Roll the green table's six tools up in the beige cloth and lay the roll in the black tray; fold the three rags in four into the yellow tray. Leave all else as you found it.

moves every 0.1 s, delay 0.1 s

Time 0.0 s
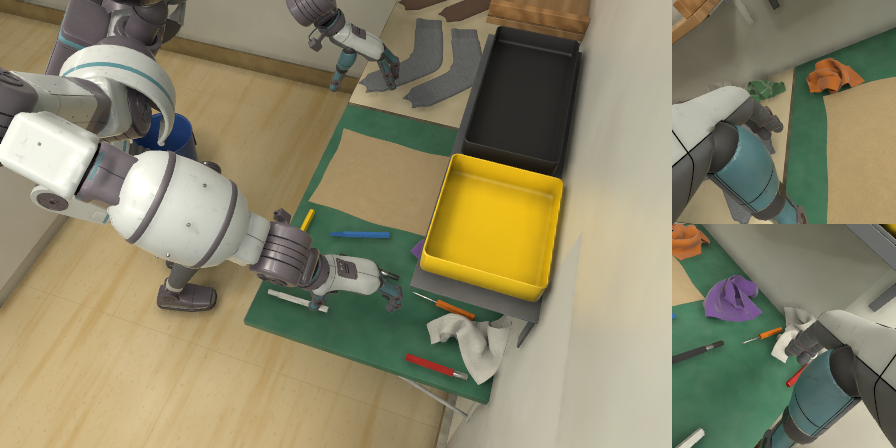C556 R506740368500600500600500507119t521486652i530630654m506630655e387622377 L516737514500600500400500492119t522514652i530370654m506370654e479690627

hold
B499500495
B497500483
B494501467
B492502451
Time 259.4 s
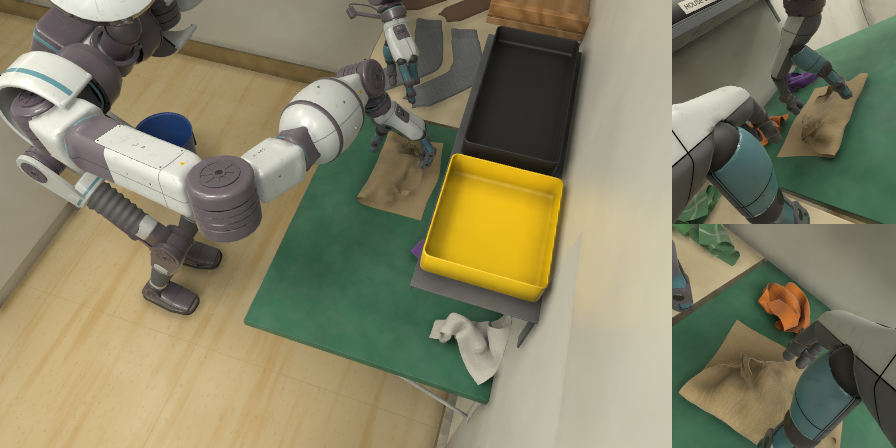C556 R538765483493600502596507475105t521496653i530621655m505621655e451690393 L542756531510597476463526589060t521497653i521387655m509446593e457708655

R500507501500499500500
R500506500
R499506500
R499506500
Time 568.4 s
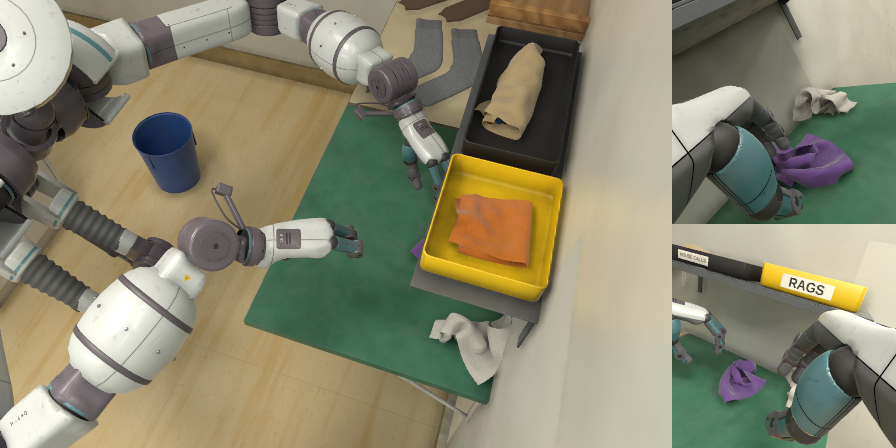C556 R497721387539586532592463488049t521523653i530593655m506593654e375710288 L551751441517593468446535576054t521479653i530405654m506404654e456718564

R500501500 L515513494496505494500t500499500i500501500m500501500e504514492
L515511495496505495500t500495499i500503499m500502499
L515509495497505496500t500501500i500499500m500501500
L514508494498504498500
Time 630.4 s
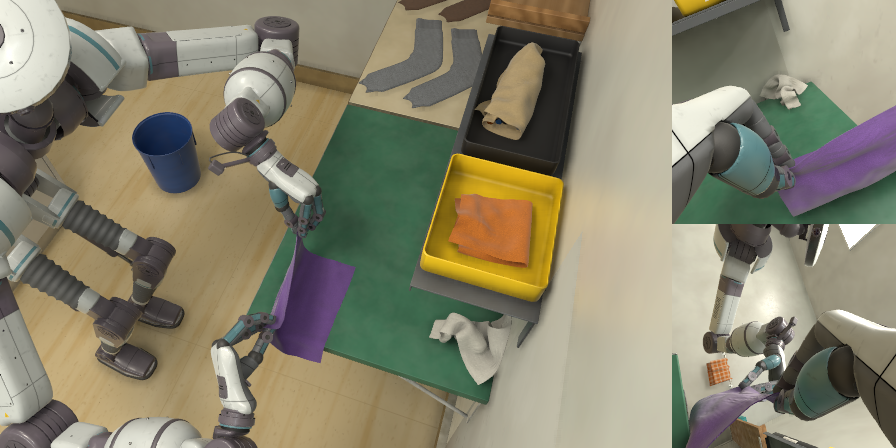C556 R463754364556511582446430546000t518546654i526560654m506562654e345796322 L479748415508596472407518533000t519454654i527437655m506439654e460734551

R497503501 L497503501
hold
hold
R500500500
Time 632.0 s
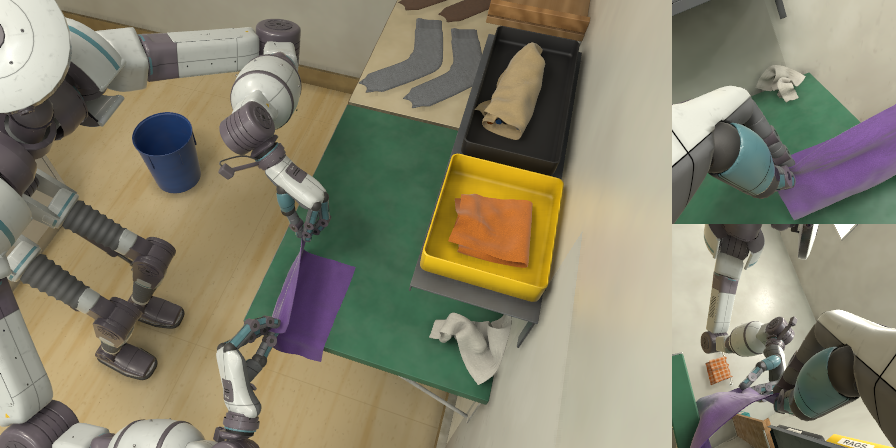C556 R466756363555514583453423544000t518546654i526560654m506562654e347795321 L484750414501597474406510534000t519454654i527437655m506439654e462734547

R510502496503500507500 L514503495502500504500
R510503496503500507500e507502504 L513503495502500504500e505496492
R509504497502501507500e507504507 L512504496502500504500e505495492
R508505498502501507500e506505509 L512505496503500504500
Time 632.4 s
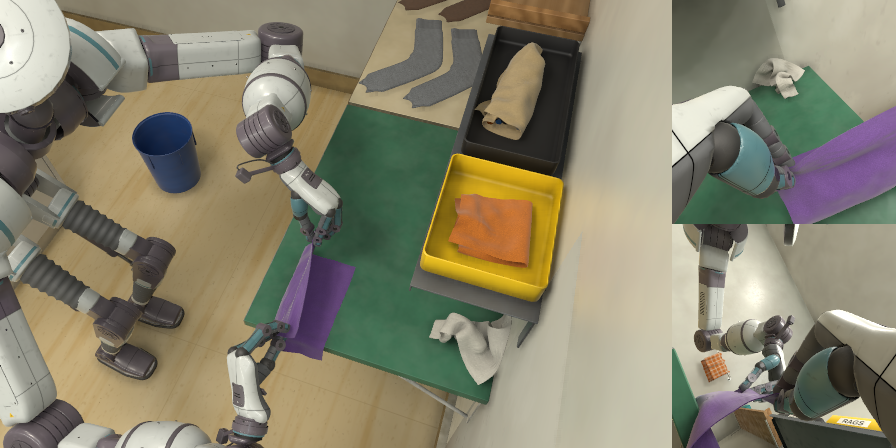C556 R470757361553516583461417541000t518546654i526560653m506562654e350796323 L489751412495597478406503534000t519454654i527437655m506439654e464733544

R508505497502500507500 L512507496503499504500
R508507497503500508500 L511508496502500504500
R509507497503500508500 L512510496502500504500
R509508497503501508500 L512510496503500504500
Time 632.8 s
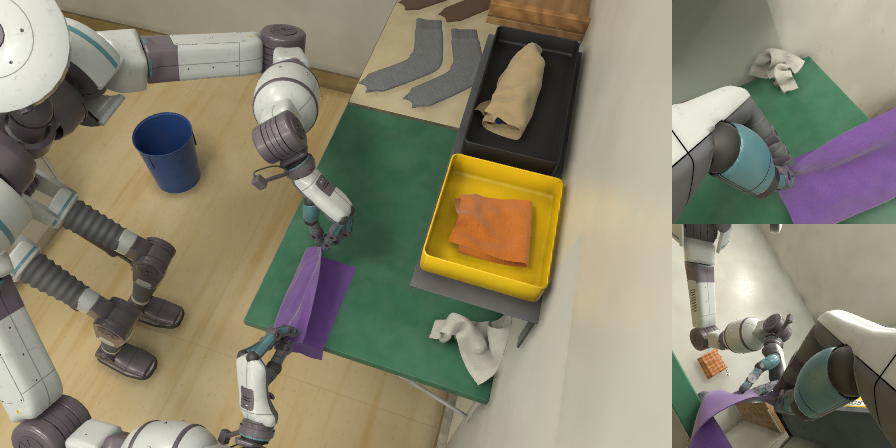C556 R474760360551519584471412538000t518546654i526560654m506562654e352796324 L494755410489598481406496534000t519454654i527436655m506439654e465733540

R508507497503501508500 L511511495503500504500
R507509497503501507500 L510511496503500504500
R506508497502500507500 L510511497502500504500
R506508498502500506500 L509511497502500504500
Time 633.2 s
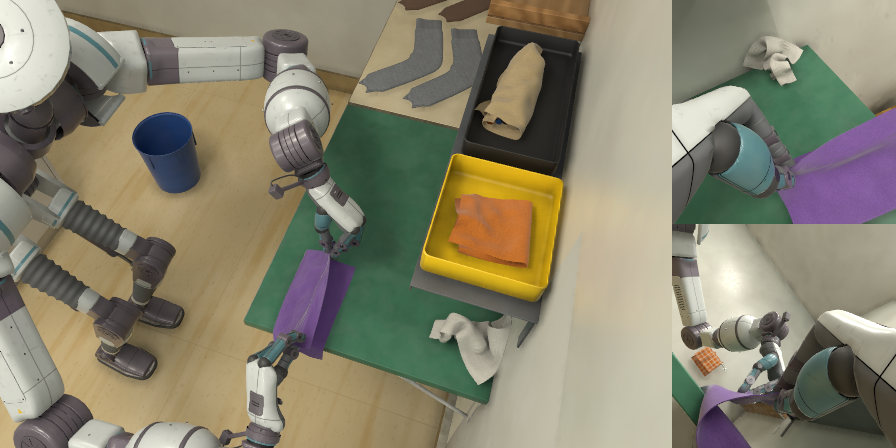C556 R477763359550521584480408534000t518546654i526560654m506562654e353796324 L498759409483597485407489534000t519454654i527436655m506439654e466734536

R506508498502500506500 L508511497502500504500
R505509498502500506500e503504505 L508512497502500503500
R505508497502500506500e504505508 L508512497502500503500
R505509498502501505500e503506509 L507513497502500503500
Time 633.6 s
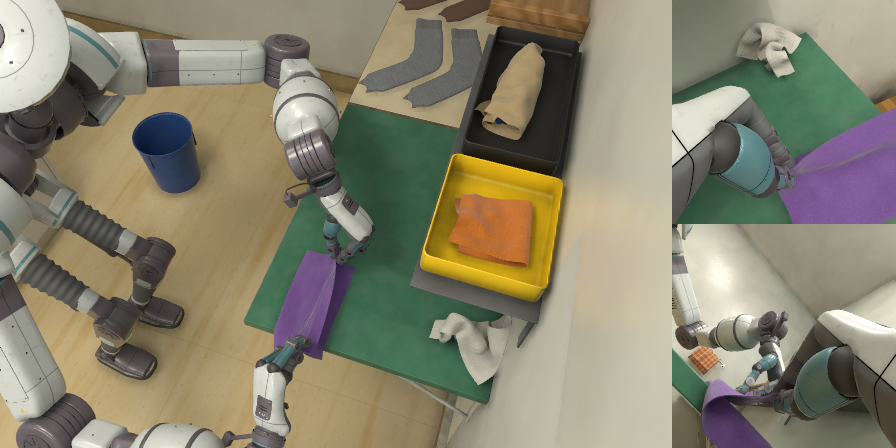C556 R479767358547522585488406531000t518546654i526560654m506561654e355797326 L501764407478597488407483533000t519454654i527436655m506439654e467736533

R505509498501501505500e502503505 L507513498502500503500
R504509498501500505500e501501502 L506514498502500503500
R504507498501500504500e501500500 L506512498
R503507499501500504500e501500500 L505510498501500502500
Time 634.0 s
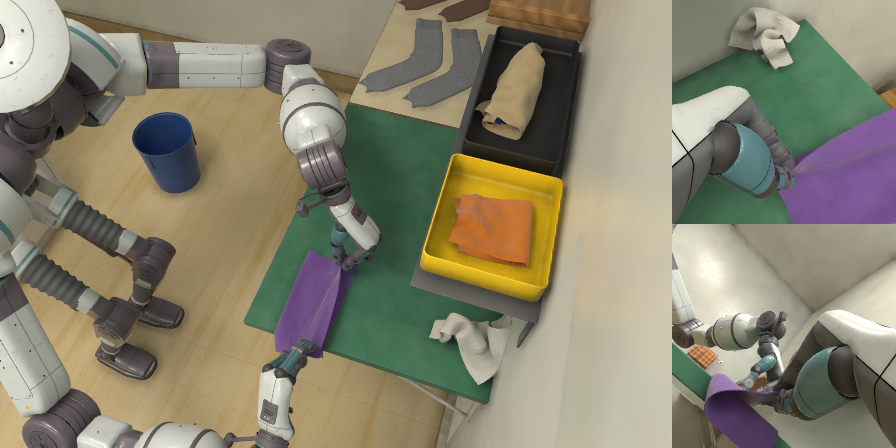C556 R481770357546524586495404529000t518547654i526560654m506561654e355798328 L504769406473596491408478533000t519454654i527436655m506439654e468737530

R502505499 L504507499
R501503499501500501500 L502504499
R501502500 L501502500500500500500
L500501500
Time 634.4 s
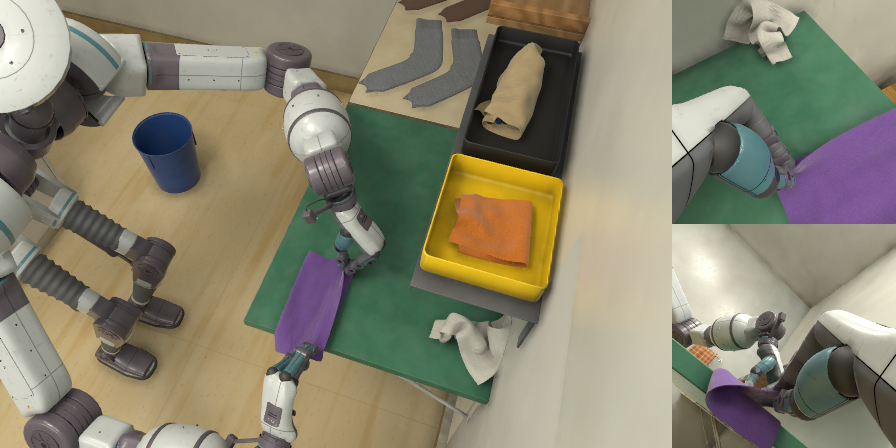C556 R482772357545524586498404528000t518546654i526560654m506561654e356798328 L505772406472596491409476533000t519454654i527436655m506439654e468738530

hold
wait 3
R500499500t506528490i502487495m501495497 Lt505474490i502517493m500505496
Rt505513495i503500499m500505499 L501499500t503489495i502502498m500495499
Rt504496498i502513501m500514500 Lt502505499i502487501m500486500
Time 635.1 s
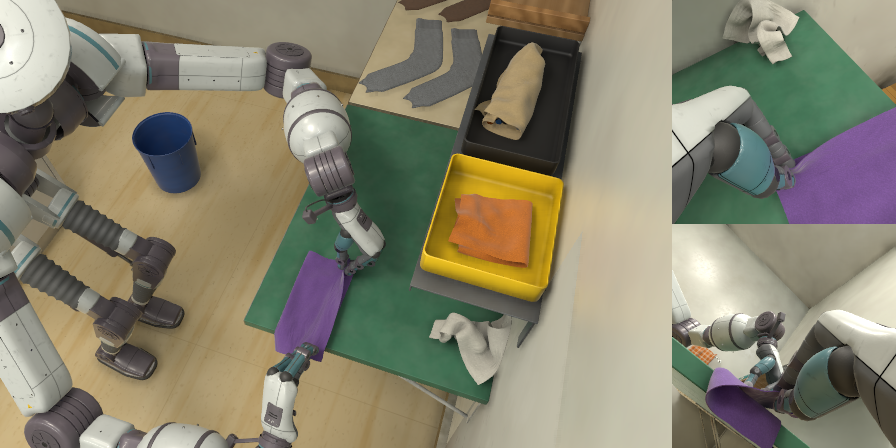C556 R482772357545524586498404528000t518547654i526560654m506562654e356798328 L505772406472596491409476533000t520454654i530438655m506438654e468738530

R500499500t503504499i503506501m500502501 Lt502511499i499482501m500482501
Rt504503499i502507500m500502501 L500499500t502515500i500478500m500484501
Rt501499500i502506499m500501500 Lt500509500i500491499m500492500
Rt500493500i500508500m500507500 Lt500503500i500498499m500498500
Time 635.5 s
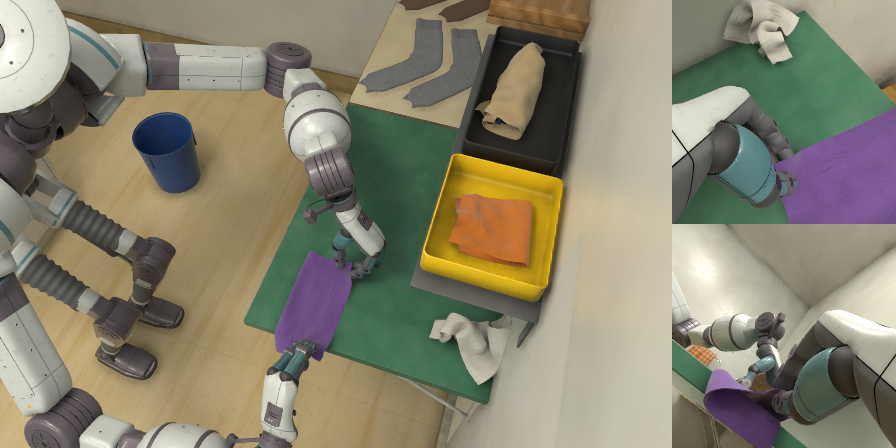C556 R482772357545524586498404528000t521549653i530568655m506567655e356798328 L505772406472596491409476533024t522464653i530418655m506420654e468738529

Rt500489500i500510500m500510500
Rm500508500
Ri500504500
hold
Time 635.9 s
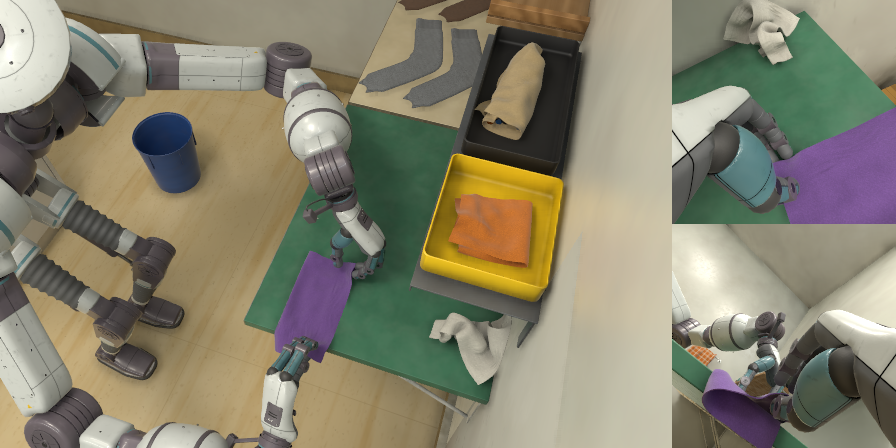C556 R482772357545524586498404528019t521539653i530578654m506578654e356798328 L505772406472596491409476533025t522465653i530419654m506419654e468738529

hold
hold
R499499500
hold
Rt500499500 L500499500
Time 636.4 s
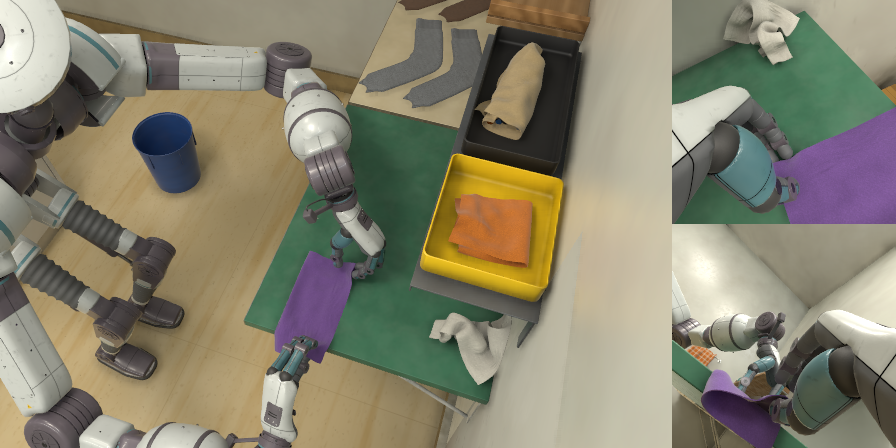C556 R482772357545524586498404528020t522538653i530579655m506579654e356798328 L505772406472596491409476533025t522465653i530419654m506420654e468738529

R500500499
L501499500
hold
Rt500497500i500503500m500503500 L501499499
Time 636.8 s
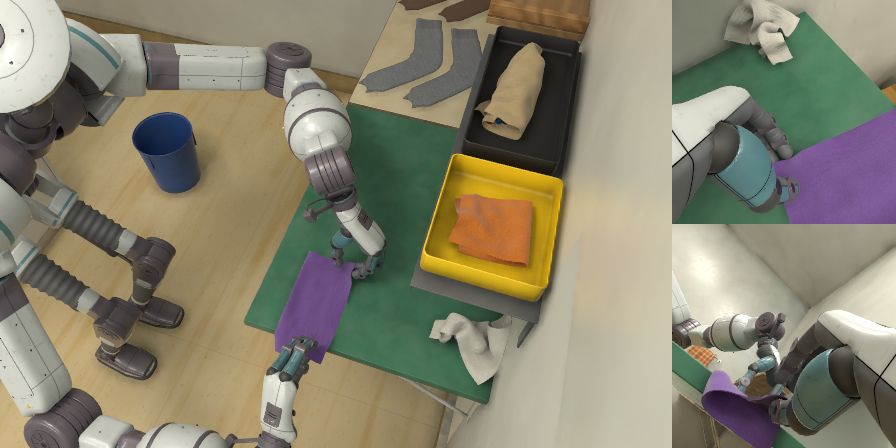C556 R482772357545524586498404528021t522537653i530579655m506579654e356798328 L505771406472596491409476533025t522465653i530419654m506420654e468738529

R499500498 L501498499
R498500495 L501496500
R497500492t500497500i500503500m500503500 L502495501500501499500
R496500490 L503493501499502498500
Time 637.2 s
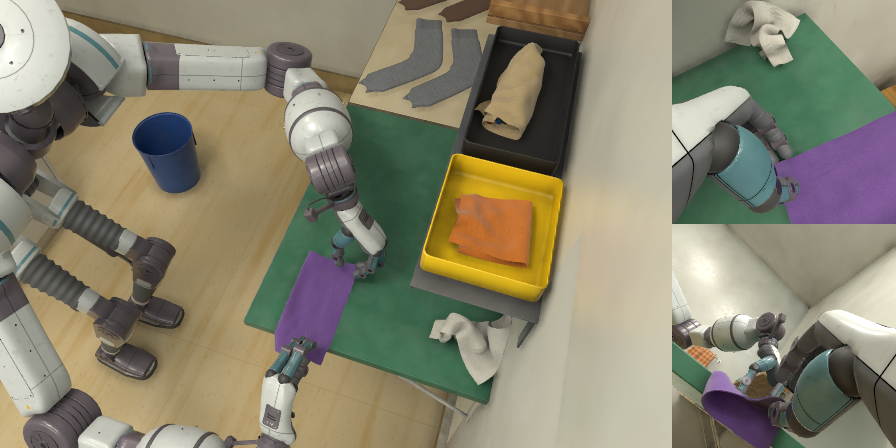C556 R481772355545524586498404528027t521534653i530582655m506582654e355798327 L506770406472596492409476533025t522465653i530419654m506420654e468737529

R495500488t500496500i500504500m500504500 L504492501499502497500
R494501488t500498500i500502500m500502500e495496493 L504491501499502497500i500499500m500499500
R495501490t500495500i500505500m500504500 L503491501499502497500
R496502491500500501500t500498500i500502500m500502500 L502491502499503497500t500502500i500498500m500498500e500493506
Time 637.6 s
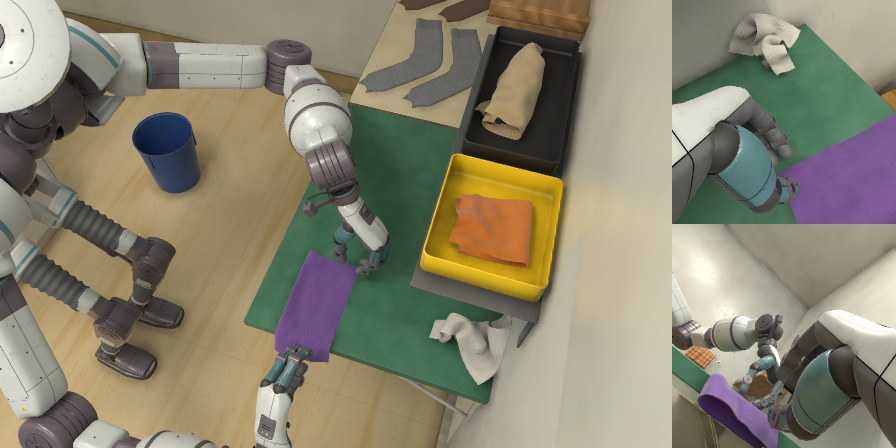C556 R479772350545524586498404528034t521531653i530585655m506585654e354796325 L508766406476597491409481536026t522465653i530419654m506419654e468736530

R496502493t500495500i500505500m500505500 L501491503499503497500i500499500
R496503495500501501500t500498500i500501500m500502500 L501491505498504496500t500503500i500498500m500498500
R496505497500501502500t500495500i500504500m500505500 L500491506498505496500
R496506497501501503500t500498500i500501500m500501500 L501490509498506495500t500502500i500498500m500498500
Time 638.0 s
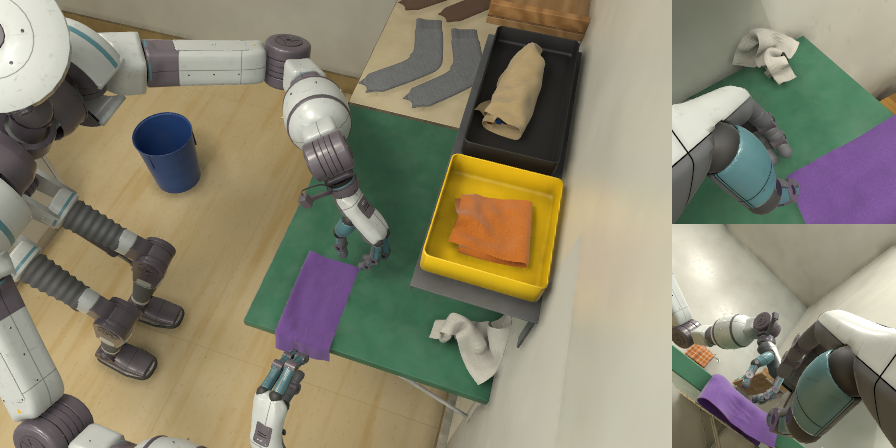C556 R477773348545525586500404528042t521527653i530589655m506590654e352797324 L508763408481598490410486542030t521467653i530417654m506417654e467734534

R497507497501501503500t500495500i500505500m500504500 L501489510497506495500
R497507498500502503500t500498500i500502500m500501500 L501490512497507494500t500502500i500498500m500498500
R497506499500502503500t500495500i500505500m500505500 L501490513497508494500
R496506499t500493500i500506500m500507500 L502489514496509494500t500502500i500498500m500498500
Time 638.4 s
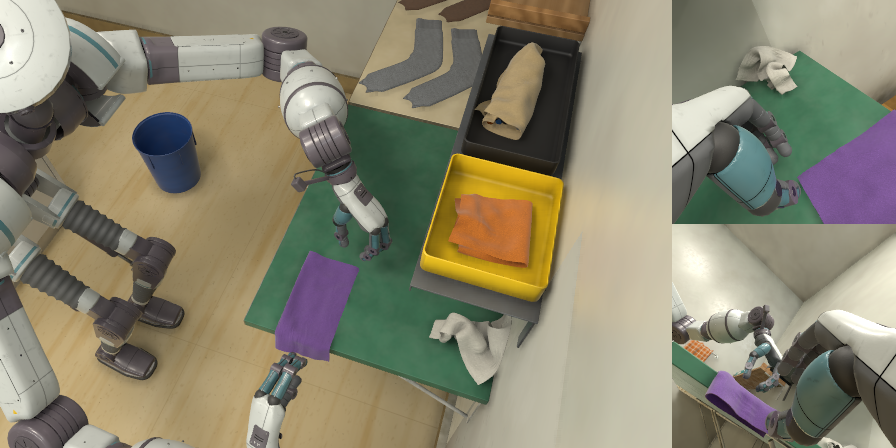C556 R476776347546526585505404527050t521523653i530593655m506593654e348797324 L509758413488599488414496551034t521469653i530415654m506415654e465733541

R497505501500501502500 L502488514496509494500
R498505503500501503500 L502489515496509493500t500502500i500498500m500498500
R499504504500501503500 L501490515497510493500
R499504505500501502500 L501490515497510493500t500502500i500498500m500498500
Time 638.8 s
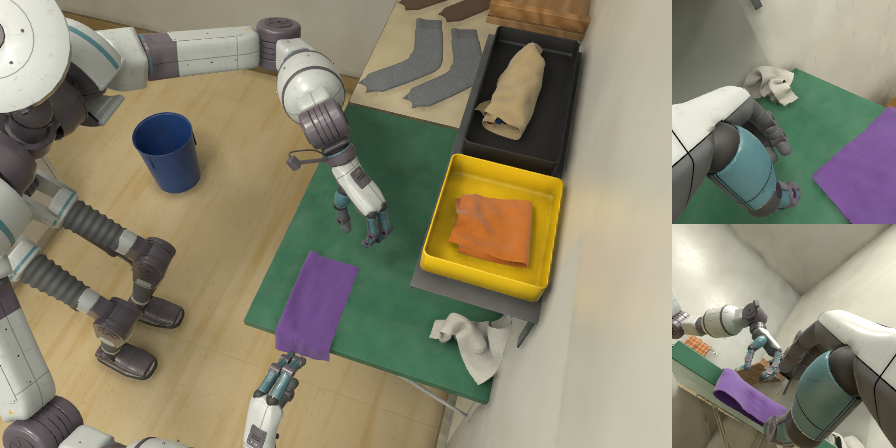C556 R475778348546528584509404527062t521517653i530598655m506599654e346798324 L510754418495599484422507563038t521471653i530413654m506413654e461732551

R500504506500501502500 L502489515496509494500t500502500m500498500
R500504508500501502500 L501491515496509494500i500498500e488495522
R500503509500501502500 L502491514497509494500t500502500i500498500m500498500
R500504508 L501492513497508495500t500502500
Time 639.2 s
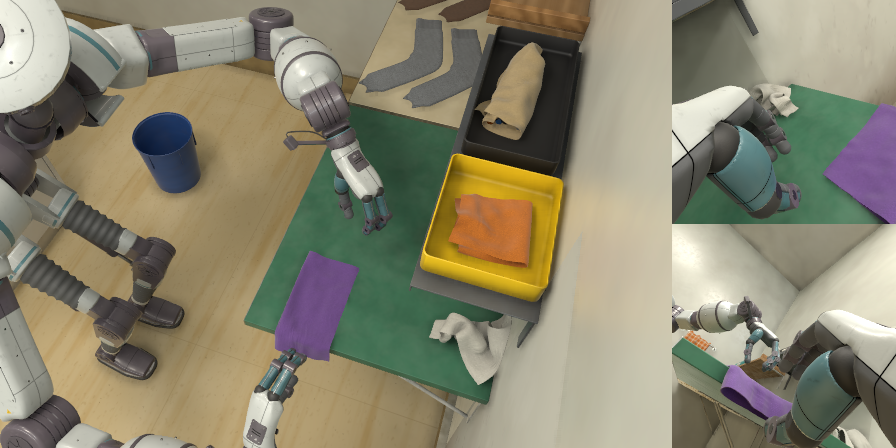C556 R475780351547529584512404527062t521517653i530598655m506599654e344799325 L511750424502598479433517572041t521473653i530411655m506411655e456731560

R500504508500501502500e496501499 L501493512497507495500t500503500i500498500m500498500
R501503508 L501494511497506496500
R501502507 L501494509498505496500t501502500i500498500m500498500
R501502505500500501500 L501495507499505497500
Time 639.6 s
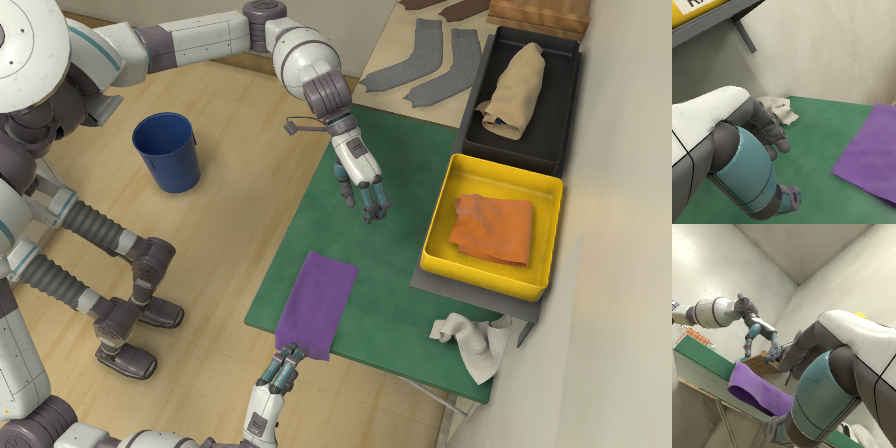C556 R475781354547530583514405527062t521517653i530598655m506599654e343800326 L512747429507597475441524577046t521475653i530409655m506409655e452730565

R500502504 L501497505499504498500t500502500i500498500m500498500
R500501502 L501499503
R500500501500501500500 L500500501
hold
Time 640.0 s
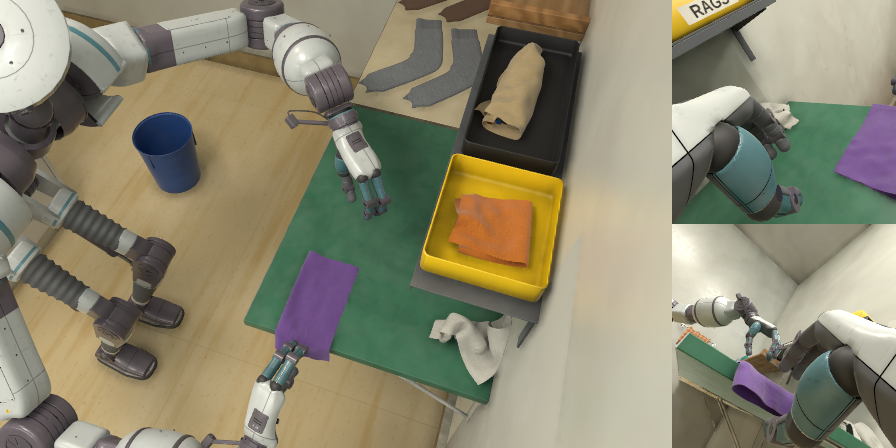C556 R475782355547531583515405526062t521517653i530598655m506599654e342800326 L512746430508596474444526579050t521477653i530407655m506407655e451730567

L500500500
hold
R500500501
R502501502
R503501504
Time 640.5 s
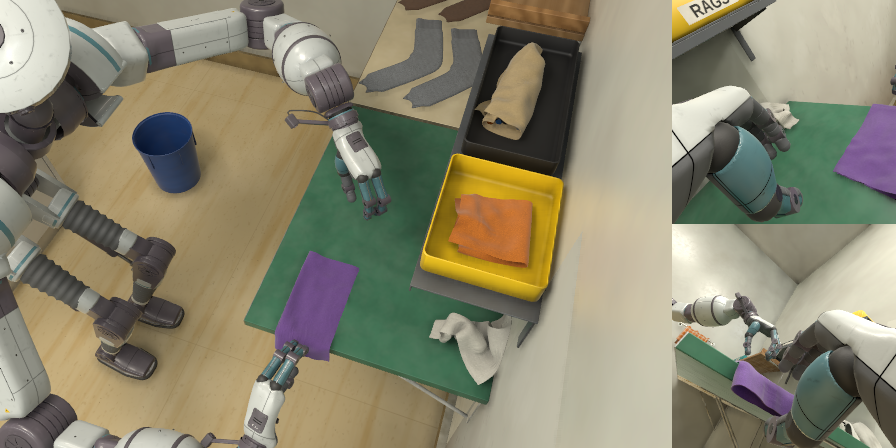C556 R475782356547531583515405526062t521517653i530598655m506599654e342800326 L512746430508596474444525579050t521477653i530407655m506407655e451730567

R503501505
R503501505
R503500505
R503500505
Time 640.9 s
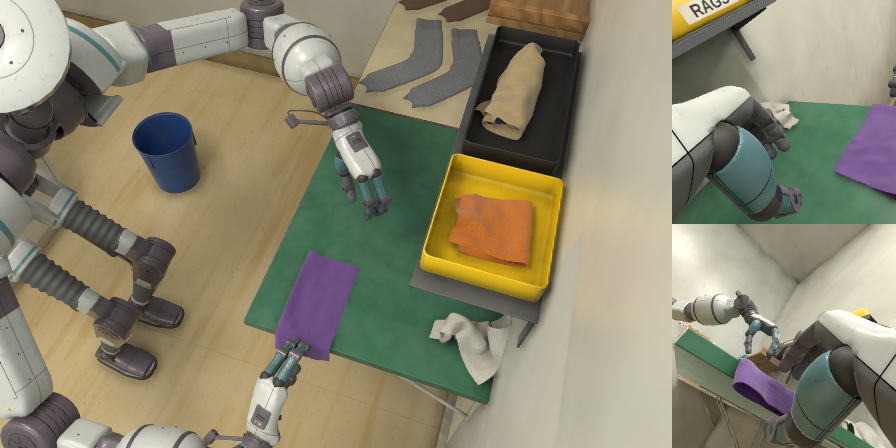C556 R477782358547531583515405526062t521517653i530598655m506599654e343801327 L512746430508596474444525579050t521477653i530407655m506407655e451730567

R503501505
R503501505
R503501505
R503500506
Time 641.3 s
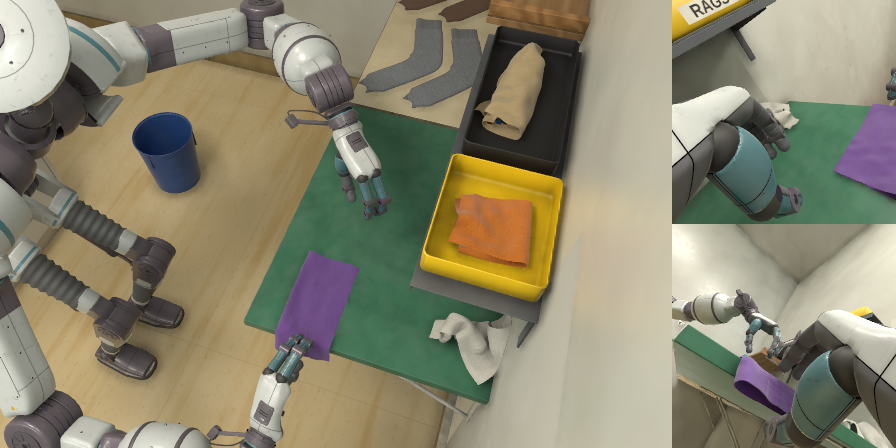C556 R478782360547530583515405526062t521517653i530598655m506599654e344802328 L512746430508596474444525579050t521477653i530407655m506407655e451730567

R503501506
R503501505
R503501505
R502500505e501499498
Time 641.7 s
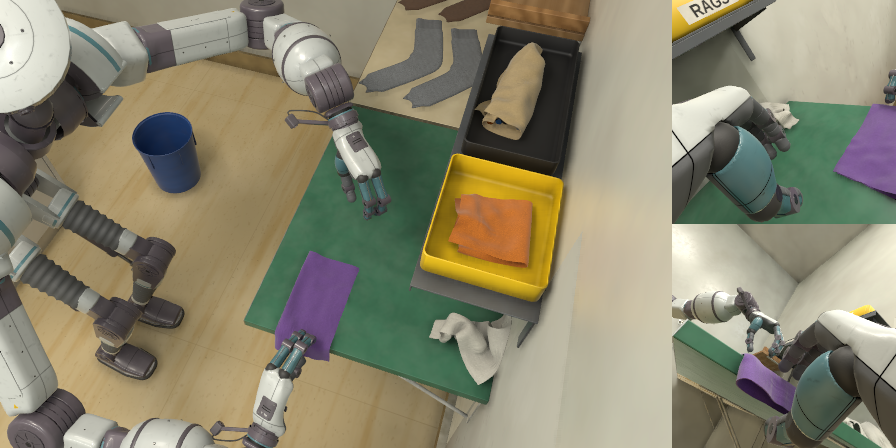C556 R479783362547531583515405527062t521517653i530598655m506599654e345802329 L512746430508596474444525579050t521477653i530407655m506407655e451730567

R502500506
R502500505
R502501506
R502501506
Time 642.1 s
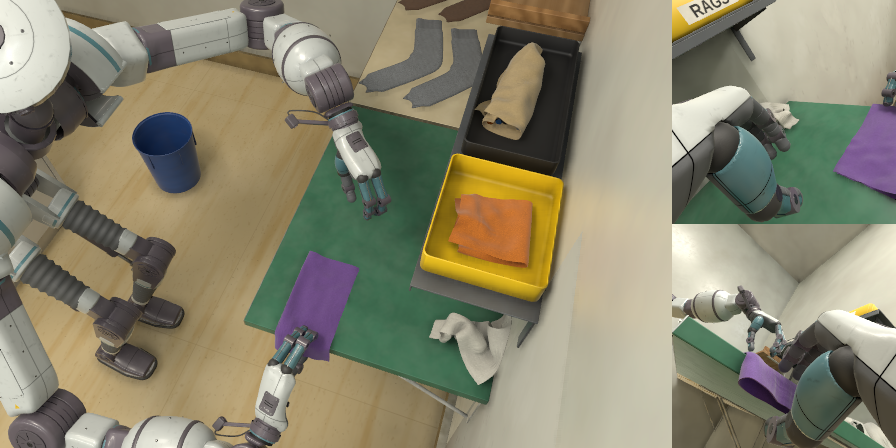C556 R480783364547531583515405527062t521517653i530598655m506599654e346802329 L512746430508596474444525579050t521477653i530407655m506407655e451730567

R502500506
R502499505
R502499505
R502500506
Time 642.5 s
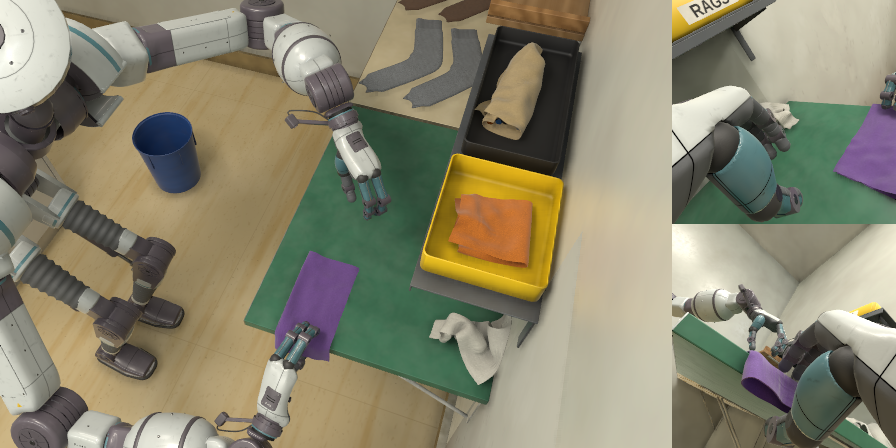C556 R481783367547531583515405527062t521517653i530598655m506599654e346803330 L512746430508596474444525579050t521477653i530407655m506407655e451730567

R502499506
R502498505
R501498505
R501497504
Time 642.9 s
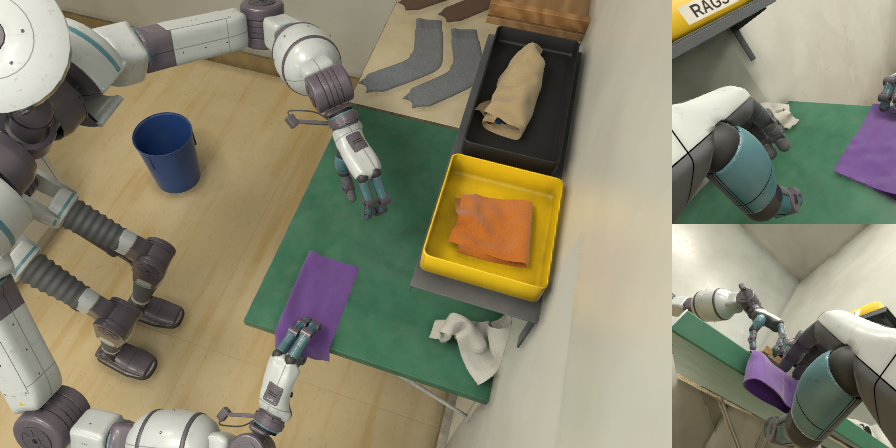C556 R482782369547531583515405526062t521517653i530598655m506599654e347803331 L512746430508596474444525579050t521477653i530407655m506407655e451730567

R500496502
R500494500
R500494500
R500494499
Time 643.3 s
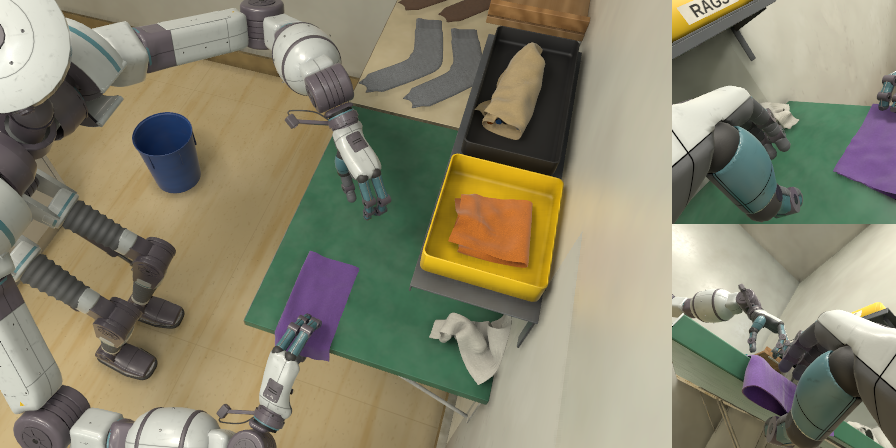C556 R482780370547531583515405527062t521517653i530598655m506599654e347803331 L512746430508596474444525579050t521477653i530407655m506407655e451730567

R500495498
R499496496
R498496495
R498497495
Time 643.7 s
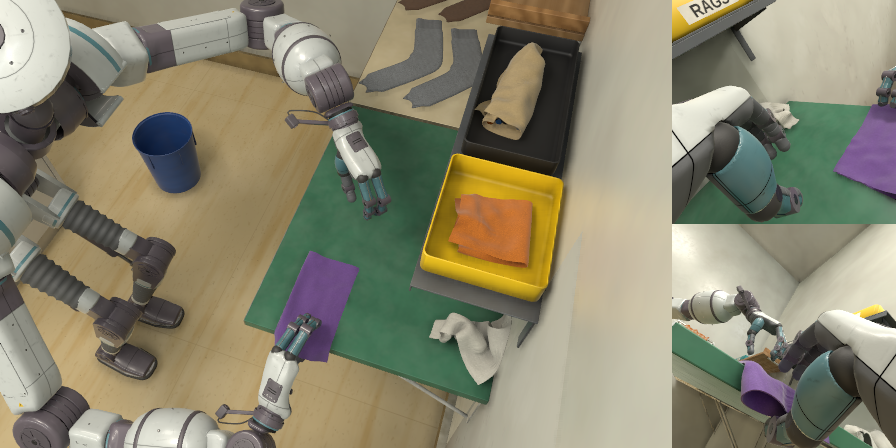C556 R481778368547531583515405527062t521517653i530598655m506599654e347802330 L512746430508596474444525579050t521477653i530407655m506407655e451730567

R498497495
R498498495
R498497495e498496494
R499497496t501501501
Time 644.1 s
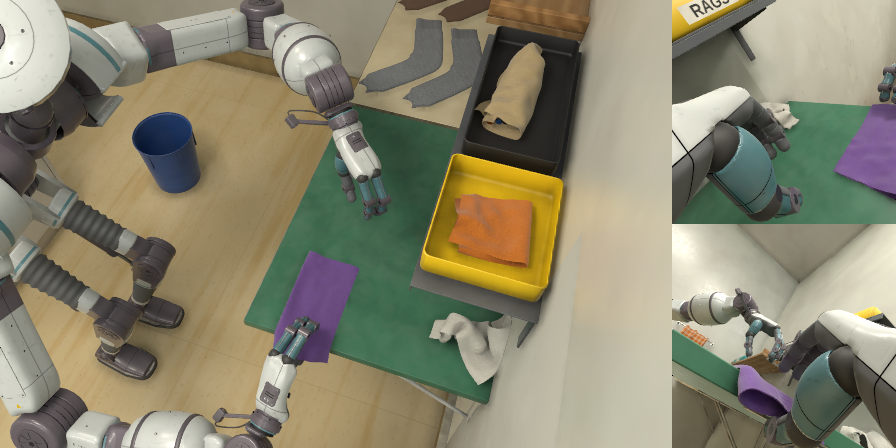C556 R481777366547531583515405527062t521516653i530598655m506599654e346802329 L512746430508596474444525579050t521477653i530407655m506407655e451730567

R499495496
R499495497
R499495497
R499495498
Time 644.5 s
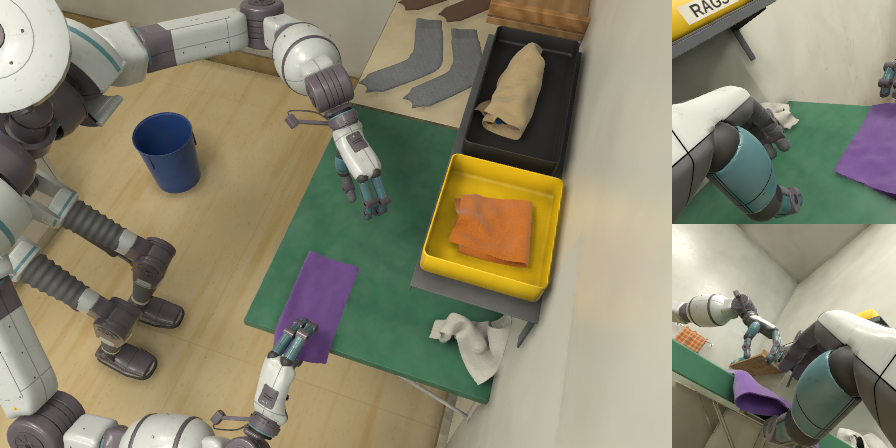C556 R480775365547531583515405527062t521517654i530598655m506599654e346801327 L512746430508596474444525579050t521477653i530407655m506407655e451730567

R499494498
R500494499
R500495499
R500496500
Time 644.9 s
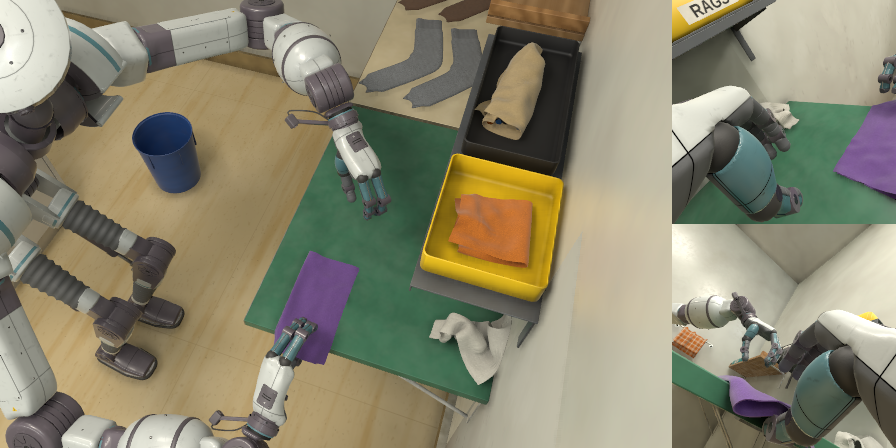C556 R480773364547531583515405527061t522517654i530598655m506599654e346800327 L512746430508596474444525579050t521477653i530407655m506407655e451730567

hold
R500499500
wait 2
Rt500503499i500497500m500497500
Rt500505499i500495500m500495500
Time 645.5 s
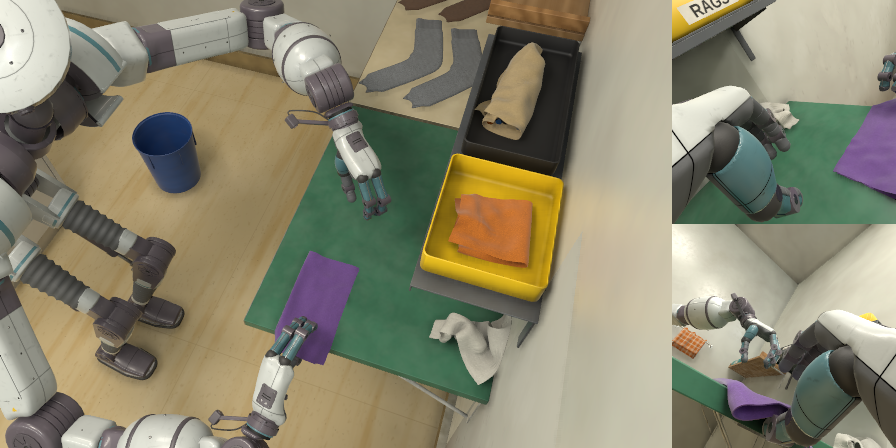C556 R480772364547531583515405527060t522518654i530598655m506599654e346800327 L512746430508596474444525579050t521477653i530407655m506407655e451730567

Rt500505500
Rt500504500i500495500m500495500
Rt500504500i500495500m500495500
Rt500504500i500495500m500495500
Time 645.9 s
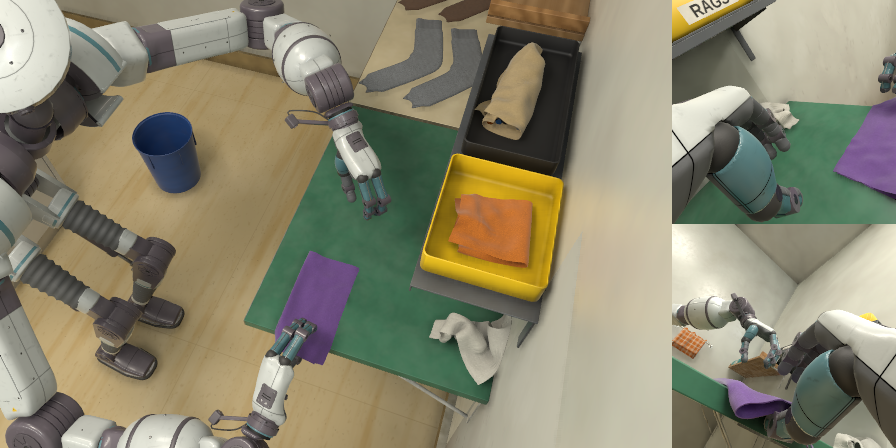C556 R480772364547531583515405526048t522523653i530592655m506592654e346800327 L512746430508596474444525579050t521477653i530407655m506407655e451730567

Ri500495500m500495500
Rt500503500i500495500m500495500
Rt500504500i500495500m500495500
Rt500505500i500495500m500495500
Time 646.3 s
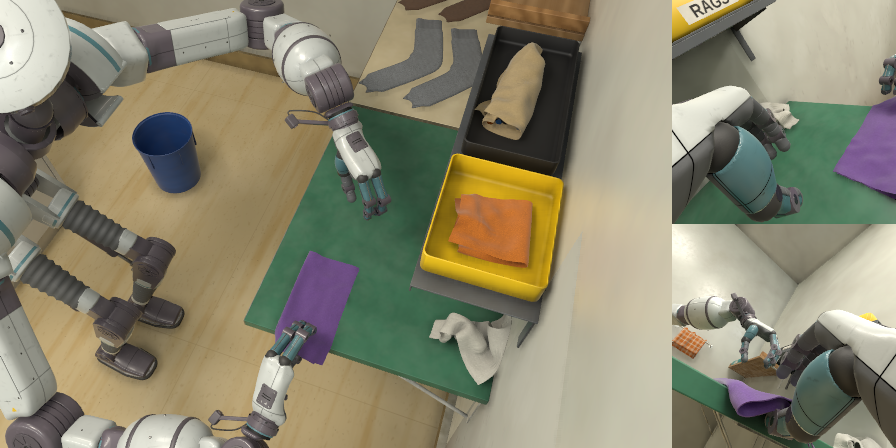C556 R480772364547531583515405527040t522526653i530586655m506586654e346800326 L512746430508596474444525579050t521477653i530407655m506407655e451730567

Ri500495500m500495500
Rt500506500i500495500m500495500
Rt500506500i500495500m500495500
Rt500507500i500495500m500495500
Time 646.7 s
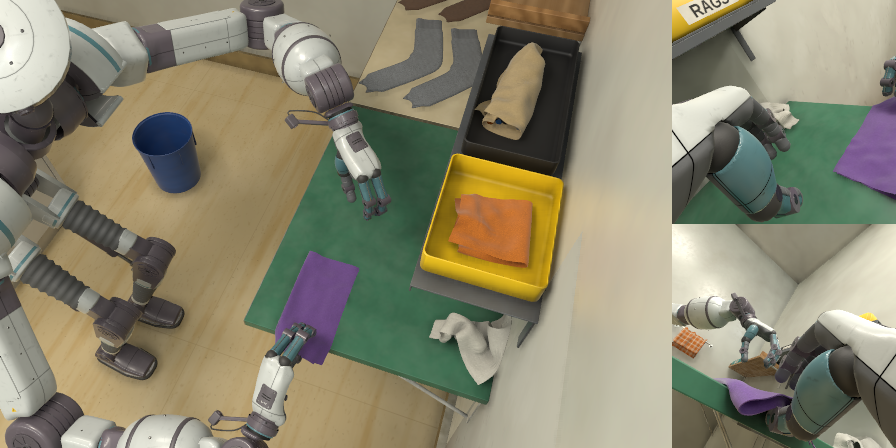C556 R480772364547531583515405527031t522528654i530580655m506580654e346800326 L512746430508596474444525579050t521477653i530407655m506407655e451730567

Rt500508499i500495500m500495500
Rt500509499i500495500m500495500
Rt500509499i500495500m500495500
Ri500495500m500495500
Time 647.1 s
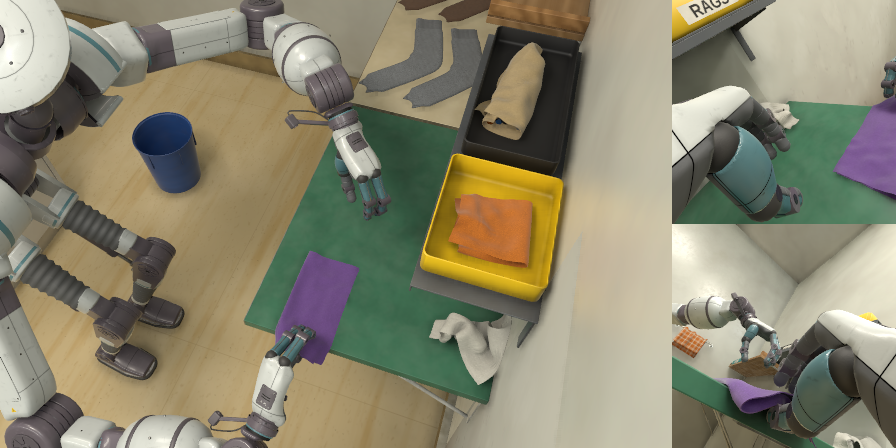C556 R480772364547531583515405527022t521531654i530574655m506574654e346800326 L512746430508596474444525579050t521477653i530407655m506407655e451730567

Rt500509499i500494500m500495500
Rt500509499i500494500m500495500
Rt500510499i500494500m500495500
Rt501510499i500494500m500495500
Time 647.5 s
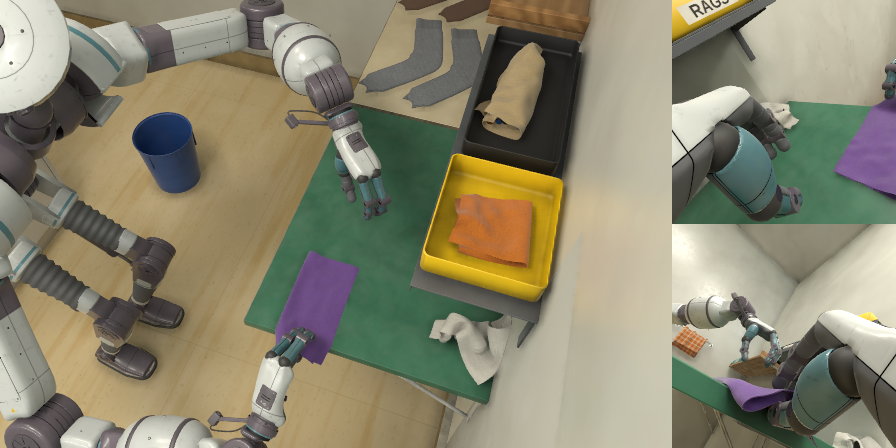C556 R480772363547531583516405527014t521533654i530567655m506568655e346800326 L512746430508596474444525579050t521477653i530407655m506407655e451730567

Rt501511499i500494499m500495500
Rt501512499i500495499m500495500
Rt501513499m500495500
Rt501514498
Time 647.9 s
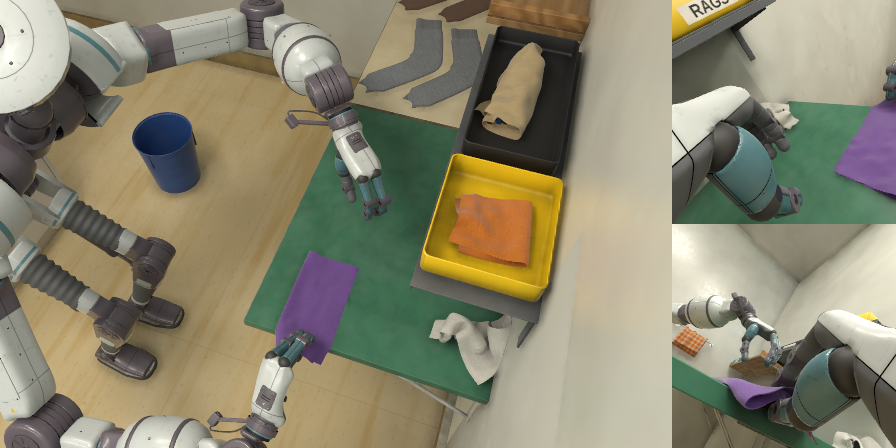C556 R480773363547531582516405527006t521535655i530561655m506562655e346800326 L512746430508596474444525579050t521477653i530407655m506407655e451730567

R501499503t501516498
R501499503t501516498
R501500502t501516498
R501500502t501517498
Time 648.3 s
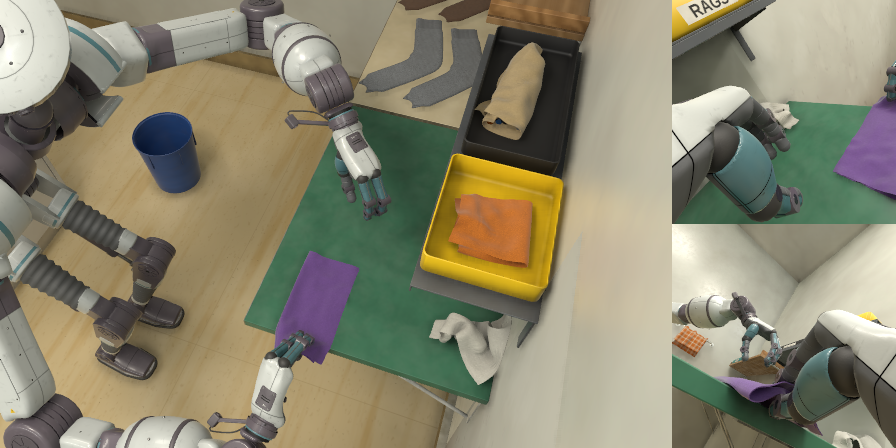C556 R480773363547532582516405527000t520540656i530561654m506560655e345799326 L512746430508596474444525579050t521477653i530407655m506407655e451730567

R501500503t502519495i499494498m500497499
R500500503t503528491i499488495m500494497
R500501503t504537485i498482492m501491495
R500501502
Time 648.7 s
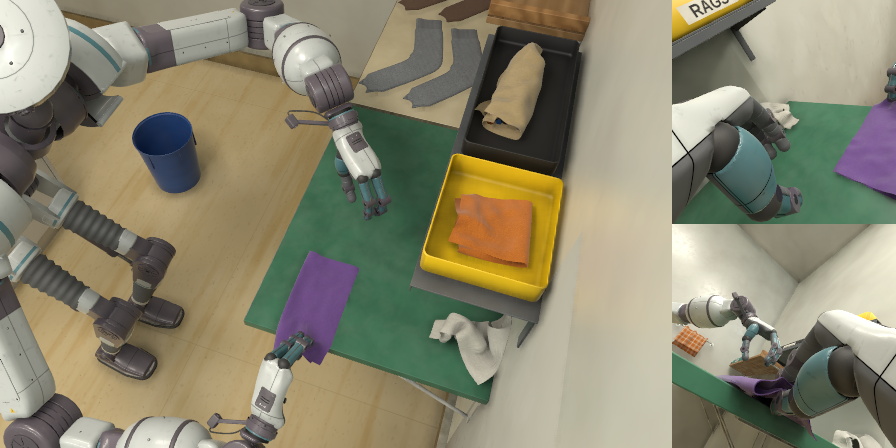C556 R479773363547531582516405527000t520544655i531560654m506559654e345800326 L512746430508596474444525579050t521477653i530407655m506407655e451730567

R501501502
R501501502i495485493
R500501502
R500502501t504533487
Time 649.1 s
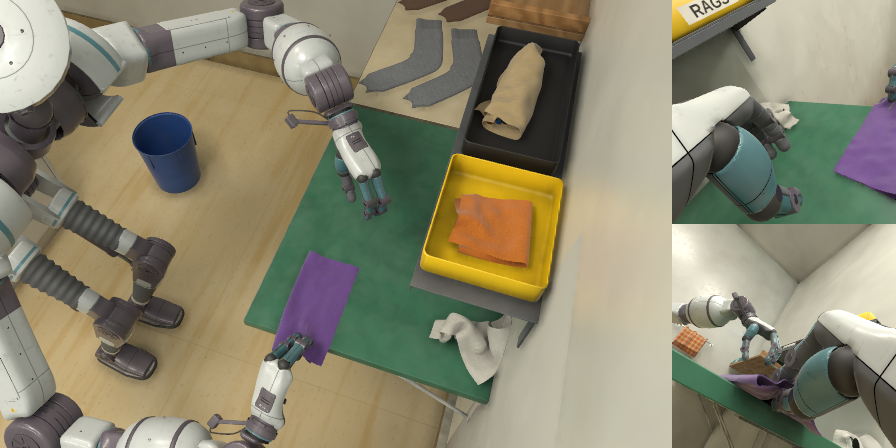C556 R479774363547531583515405527000t520547655i536558653m506560654e345800326 L512746430508596474444525579050t521477653i530407655m506407655e451730567

R500502501i493487494
R500503501
R500503501
R499503500
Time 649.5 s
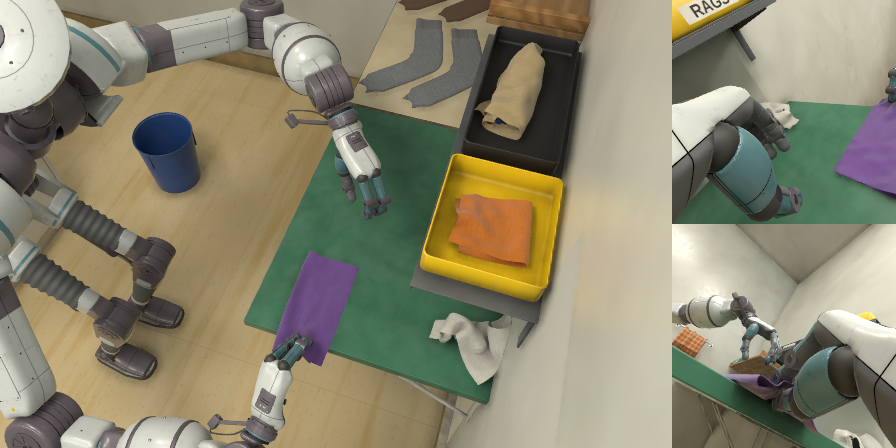C556 R479775363547531583515405527000t520547655i536557653m506560654e345800327 L512746430508596474444525579050t521477653i530407655m506407655e451730567

R499503500
hold
R500502499t503527490i493491496m500493496
Rt503520494i493495498m500496498
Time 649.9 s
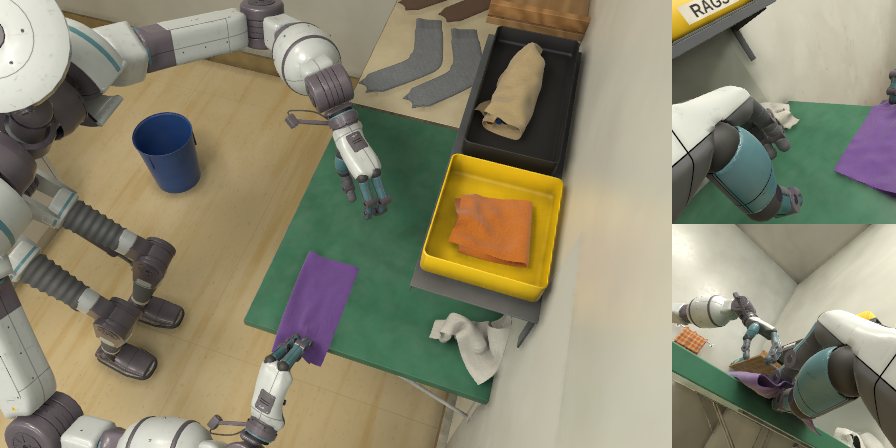C556 R479776362547531583515405526000t520547655i535558654m506560654e345801327 L512746430508596474444525579050t521477653i530407655m506407655e451730567

R500502499t503518494i494495498
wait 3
R500501500
hold
hold
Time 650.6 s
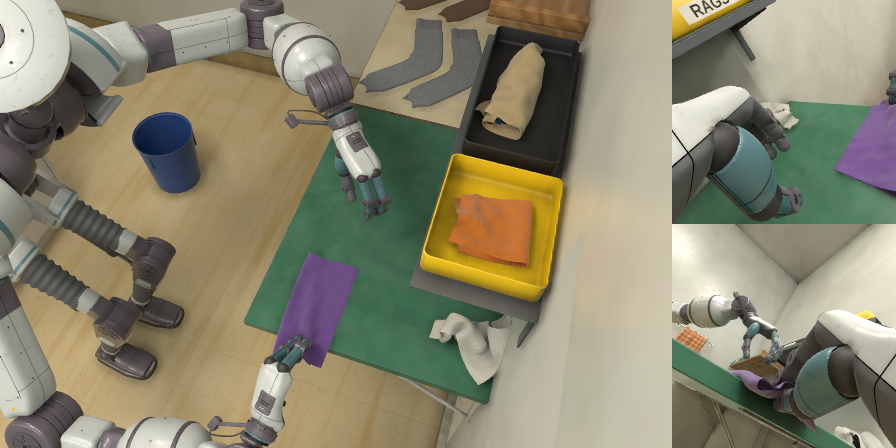C556 R479776362547530583515405526000t518547654i531560654m506561655e345801327 L512746430508596474444525579050t521477653i530407655m506407655e451730567

hold
R500499500
R500497500499500500500
R501493501499500501500i499492497
R501490501499500501500
R501488502498500501500e500493491
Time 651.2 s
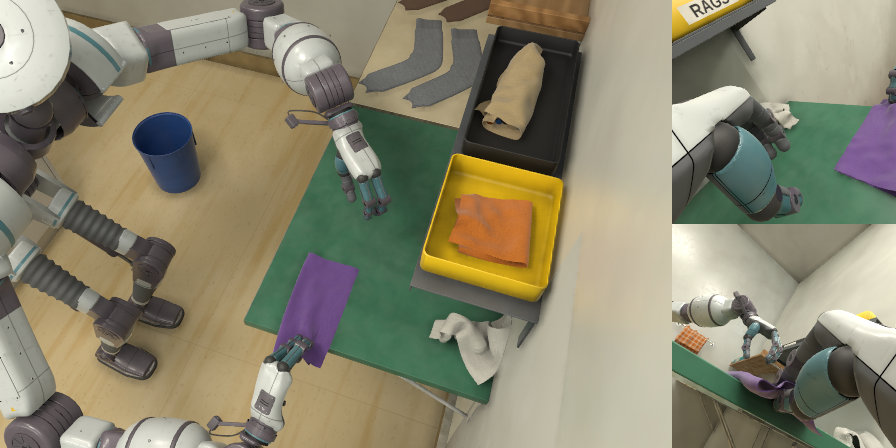C556 R479774362547532582516405527000t518547654i531560654m506561655e345800326 L512746430508596474444525579050t521477653i530407655m506407655e451730567

R501487502498500501500e500492490
R501486502498500501500
R501485503498500501500
R502483505497500501500
